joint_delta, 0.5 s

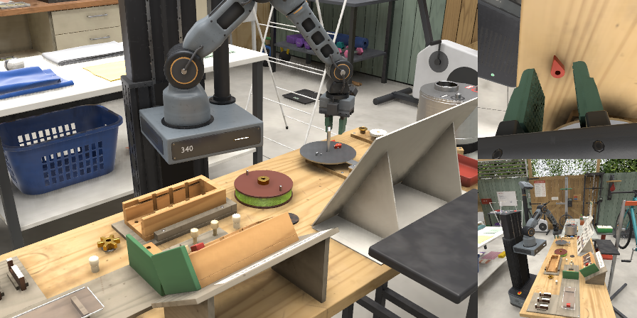R joints -69 39 105 0 37 122, 221 426 41, 0 1 -100, 80 60 0, 30. Torso joints 499. Base. Camera 1476 -488 630, -83 38 -41, 43 90 -2

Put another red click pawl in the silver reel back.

R526521529500450469500 B500500500
